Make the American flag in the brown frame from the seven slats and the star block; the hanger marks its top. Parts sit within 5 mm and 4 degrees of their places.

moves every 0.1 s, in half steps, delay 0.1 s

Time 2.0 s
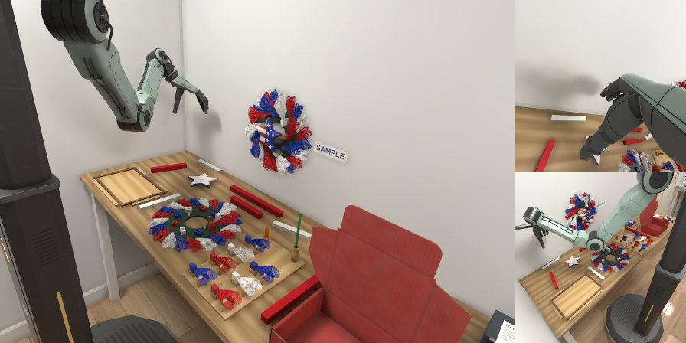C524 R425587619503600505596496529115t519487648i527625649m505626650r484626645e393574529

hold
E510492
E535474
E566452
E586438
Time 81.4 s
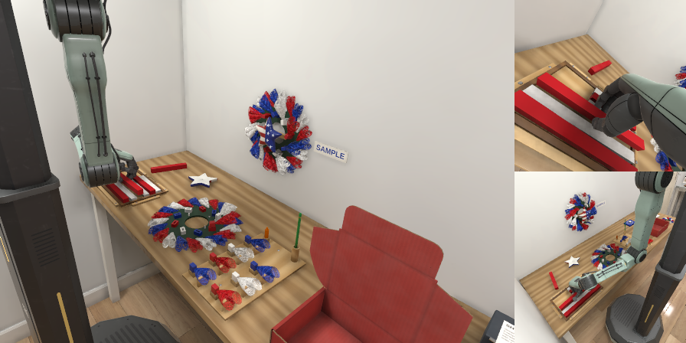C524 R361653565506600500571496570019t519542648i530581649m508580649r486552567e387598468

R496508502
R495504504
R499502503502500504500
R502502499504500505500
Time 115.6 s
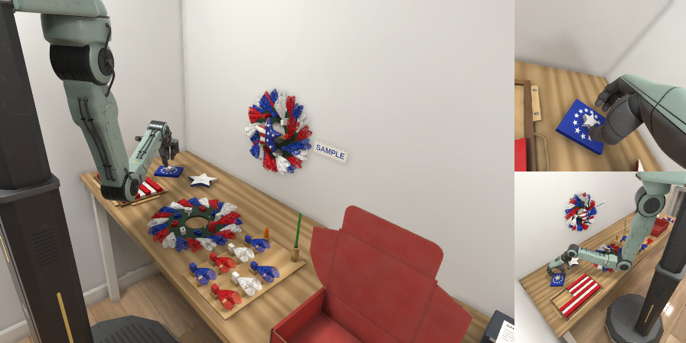C524 R399649607501599515504485599046t519524648i531588650m508588650r487549579e393620486

R501530506488500499500t501502500i500498500m500498500
R499520503496500500500t501505500i500494500m500495500
R500512500t500508500i500491500m500492500
R499506498t500510500i500490500m500490500
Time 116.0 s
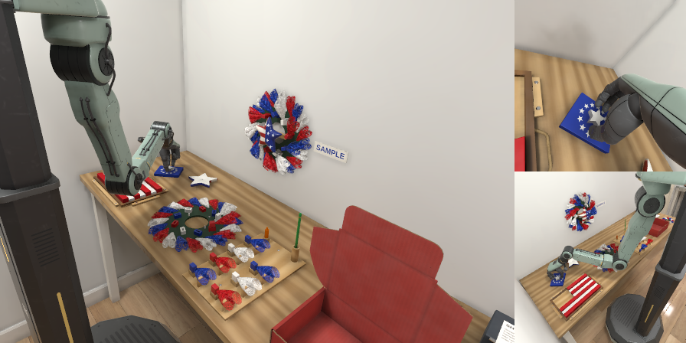C524 R399655609500600505504495600042t519526648i531586650m508586650r487549579e393618492

Rt500510501i500490500m500489500
R500500500t500509501i500494500m500495500
Rt500503500i500495500m500495500
Rt500502498i499497499m500498499
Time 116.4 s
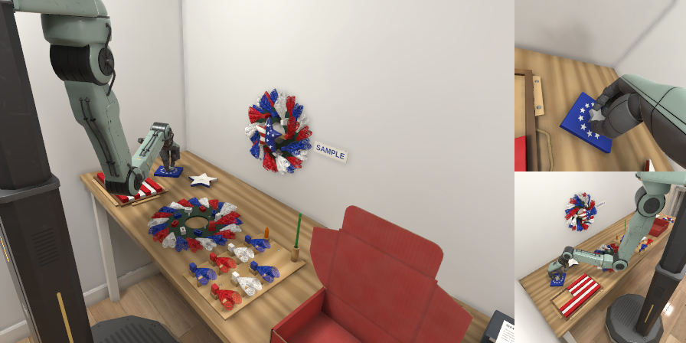C524 R399656608500600505504495600020t519536649i531575650m508575650r487549579e393619492

Rt501509496i499494497m500494497r500500497
Rt502516495i498493497m500493497
Rt502518495i499493498m500493497r500500496
Ri499492498r500500497
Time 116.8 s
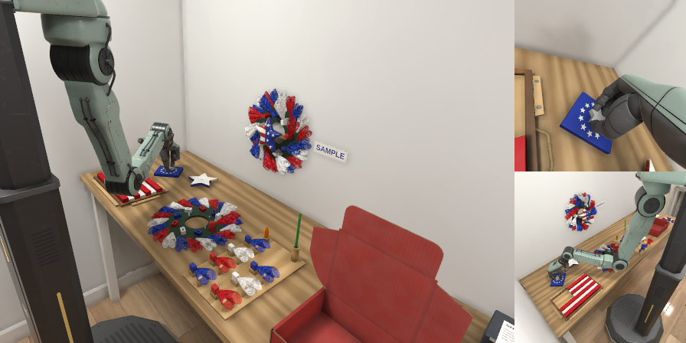C524 R399656608500600505504495600017t520537648i531573649m508573649r487549577e393619492

Rt501517495i499491497m500492497r500500497
Rr500500497
Rr500501497
R500496500r500501497
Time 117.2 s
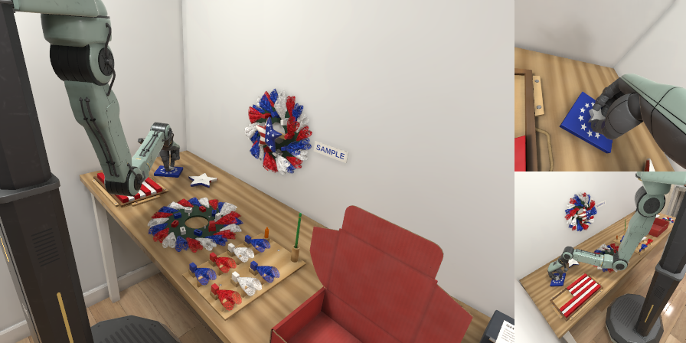C524 R399656608500600505504495600016t519538648i531572649m508573649r487549573e393619492

R497482499
R495468498r500501497
R479454492502504499500
R459444484504512500500
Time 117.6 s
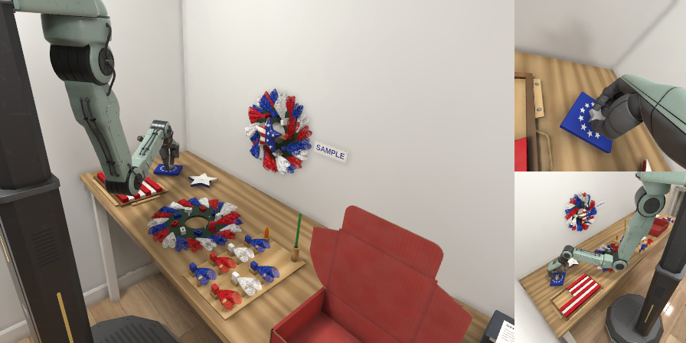C524 R399653608500600505504495600016t519538648i531572649m509573649r487550570e393618492

R440454475507526501500t502517495r500501499
R427472470508538503500
R427486472506544504500
R434492476503546505500
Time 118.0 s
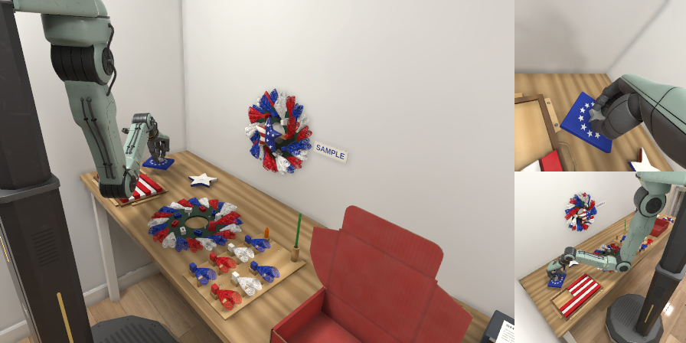C524 R386643603501599510523490597016t519538648i531572649m509573649r487551568e388620487

R434496478498548505500
R433496478495548504500
R425496476492544502500
R418500472488540499500
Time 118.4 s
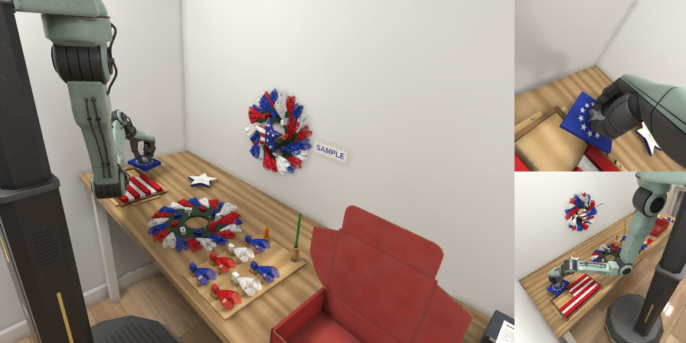C524 R372642598501599510557491582016t519538648i531572649m509573649r487552568e382619488

R430510477490526498500
R450518483493512499500
R476518491
R492512497
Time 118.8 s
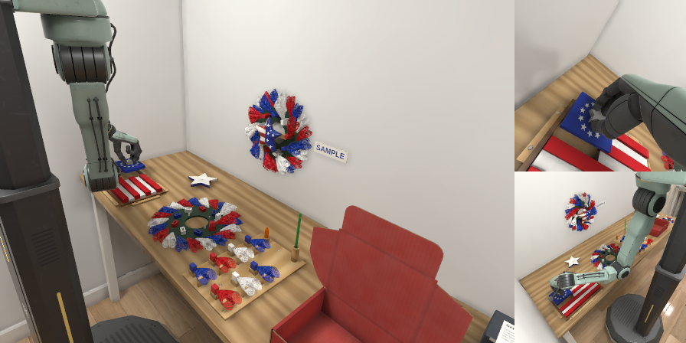C524 R357644593504600504573494568016t520538648i531572649m509573649r487552568e373617494

R499506498
hold
hold
hold
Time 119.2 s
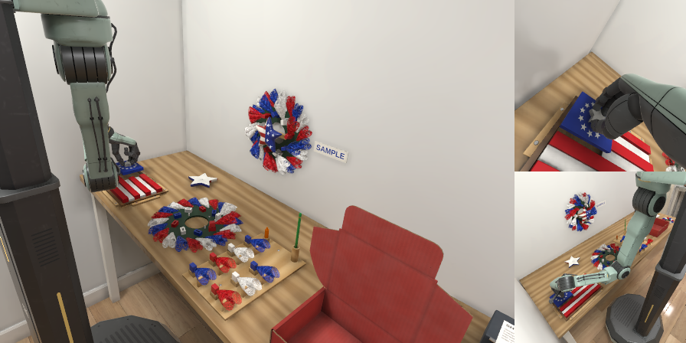C524 R356646592504600504573495569016t519538648i531572649m509573649r487552568e373617494

hold
R500500500
hold
R500500500
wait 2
R499516503499502498500t503517495m499491496
R497532504499506498500
R498528501499504498500
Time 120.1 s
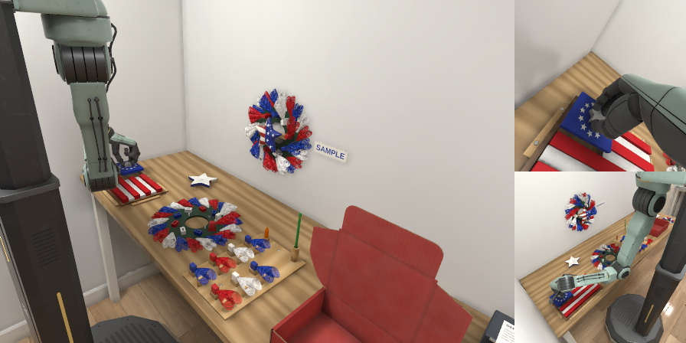C524 R356647592504600503573495568016t520538648i531572649m508573649r487552568e373616494

R499518498
R502510490
R503502483
R500502487
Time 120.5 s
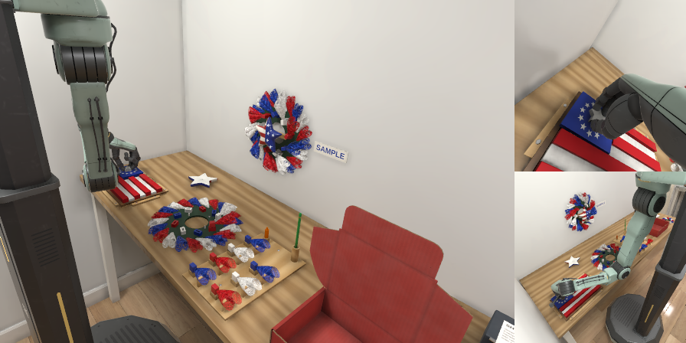C524 R356652592505600502574494567016t520537648i531572649m508572649r487552568e373617493

R500504496
R500508500
R500510500
R501510502
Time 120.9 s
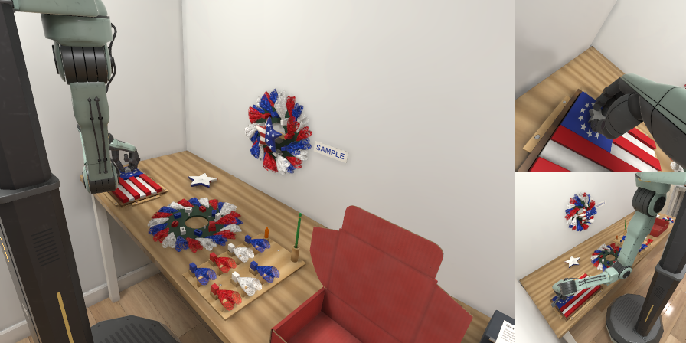C524 R356653590505600503574494567016t520538648i531572649m508572649r487552568e374617492

R501508502
hold
R500500500
hold
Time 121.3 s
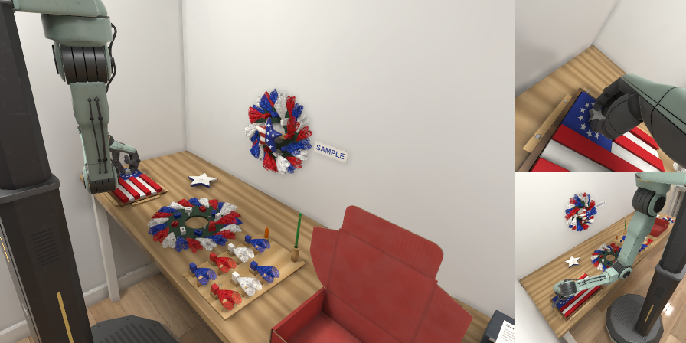C524 R356655591505600503574494567016t520538648i531572649m508572649r487552568e374617492

hold
Rt501509498i499496499m500496499
Rt499500500i500499500m500499500
R500498500t500499500i500501500m500501500
hold
Rt500500499i500501500m500501500
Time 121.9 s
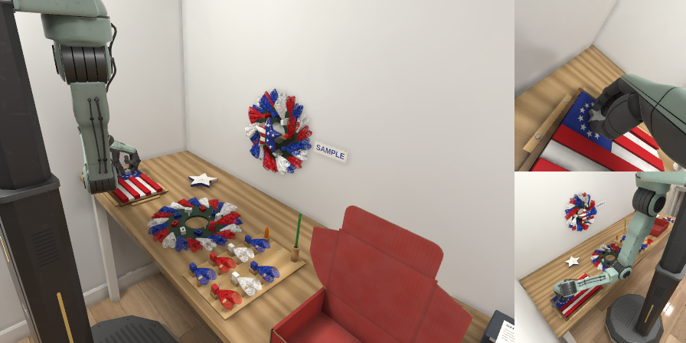C524 R356655591505600503574494567020t520535649i532574650m508574650r487552568e374617492

Rt500499500i500501500m500501500
Rt500496500i500505500m500505500r500500501
Rt500493500i499509499m500509499r500498505
Rt500495500i499507500m500508500r500497508
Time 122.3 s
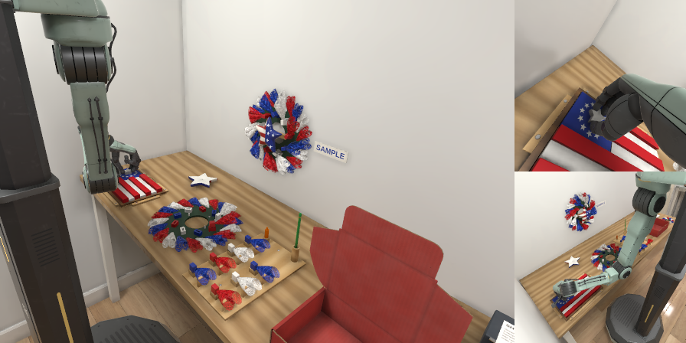C524 R356655591505600503574494567026t520533648i532577650m508577650r487551568e374617492

Rt500498500m500504500r500497508
Rr500499506
Rm500499500r500500504
R500498500
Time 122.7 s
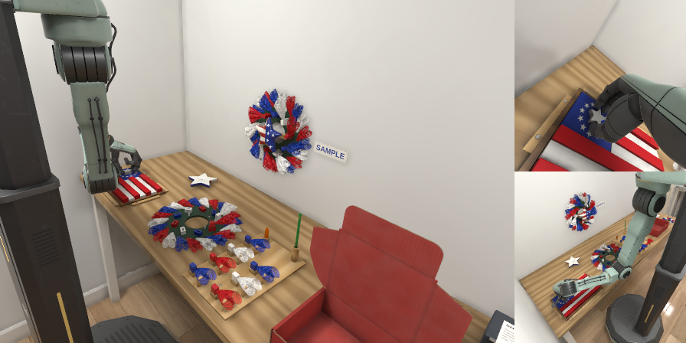C524 R356655591505600503574494567035t519529648i531583650m508583649r487548578e374617492

hold
R502490499t500497500i500503500m500503500
R502474499
R510456493501496502500
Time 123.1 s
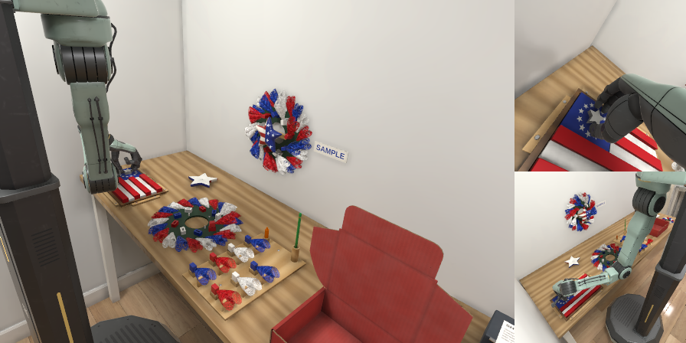C524 R356653590505600503574494567038t519528648i531585650m508584649r487548579e374617492

R521442484504490503500
R536440472508480503500
R549450464514472502500
R559458457517466503500
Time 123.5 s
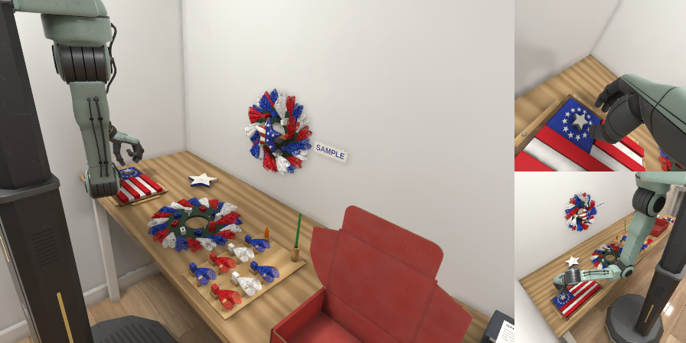C524 R361641587502600508566492575040t519526648i531586650m508585649r487548579e377619487

R568466451513460500500
R573474448508456498500
R571476449497456495500
R568474453488458492500
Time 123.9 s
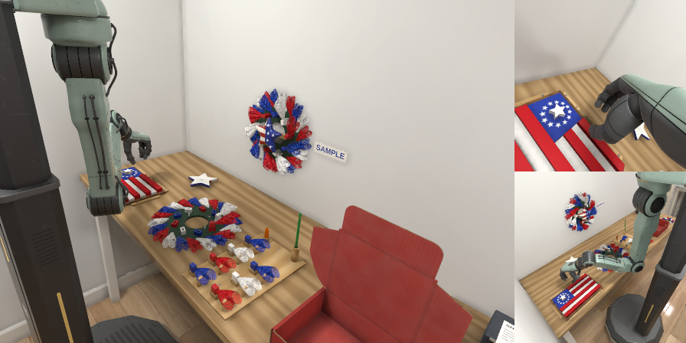C524 R377633576498599515540486591041t519526648i531586650m508586649r487548579e389623467

R565468459481460493500
R563464460480464494500
R553464467485472496500
R541470474490482498500
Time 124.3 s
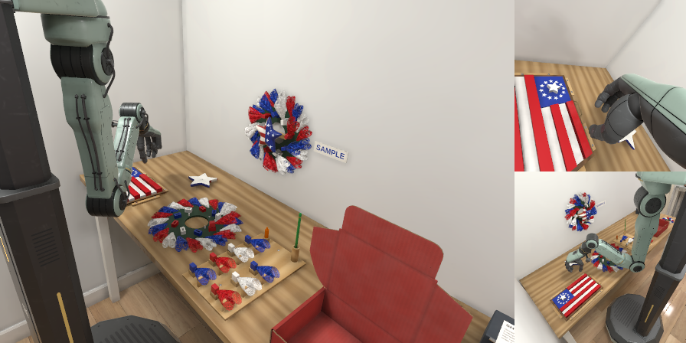C524 R391626566500600503511497599041t519526648i531586650m508586649r487548579e390623465

R525480482495490498500
R512490492497496499500
R505494497
hold
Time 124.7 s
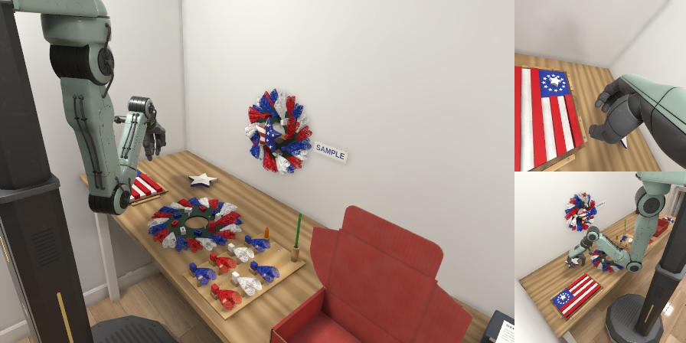C524 R396622562500600500504500600041t519526648i531586650m508586649r487548579e390622469

hold
hold
hold
hold
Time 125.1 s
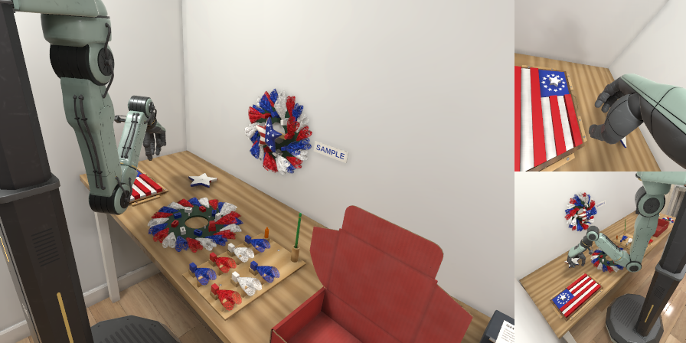C524 R396622562500600500504500600041t519526648i531586650m508586649r487548579e390622469

hold
hold
hold
hold
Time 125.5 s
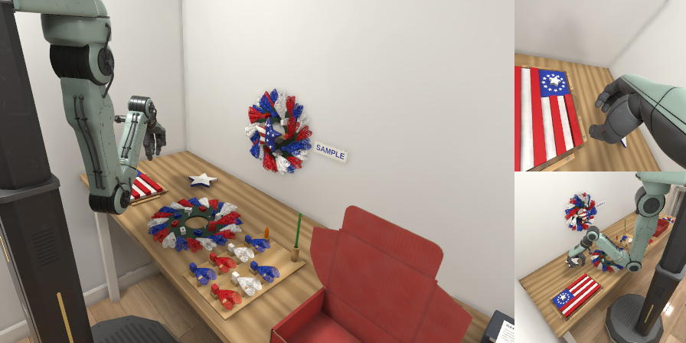C524 R396622562500600500504500600041t519526648i531586650m508586649r487548579e390622469

done
